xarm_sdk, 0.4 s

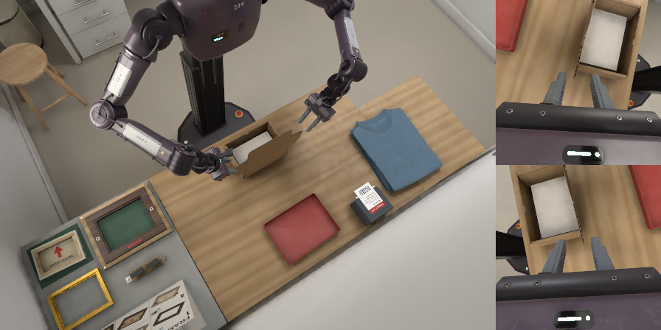R 433 -175 219, 6 56 -83, 99 -16 -4, 38. L 436 168 219, 6 -55 -83, -99 -15 3, 37. Base. Camera 853 -415 1479, -29 22 -93, 53 85 4
right.set_servo_cartesian([432.9, -174.8, 218.9, -177.5, -33.9, 79.4])
right.set_gripper_position(292)
left.set_servo_cartesian([435.6, 168.2, 218.9, 177.8, -33.6, -80.2])
left.set_gripper_position(285)
base.move(0.0, 0.0, 0.0)

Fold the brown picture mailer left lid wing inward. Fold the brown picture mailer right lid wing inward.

right.set_servo_cartesian([441.9, -175.1, 220.9, -179.7, -33.7, 89.7])
left.set_servo_cartesian([442.9, 164.9, 221.0, 179.5, -33.9, -89.8])
base.move(0.0, 0.1, 0.0)
